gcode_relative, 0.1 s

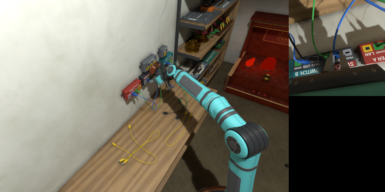R 872 -285 264, 79 9 -61, -11 99 0, 17. Camera 213 449 1037, 52 -51 -68, -73 -68 -6

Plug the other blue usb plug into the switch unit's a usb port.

G91 G1 X2.8 Y0.4 Z-0.3 A0.0 B0.0 C0.0 S0.0
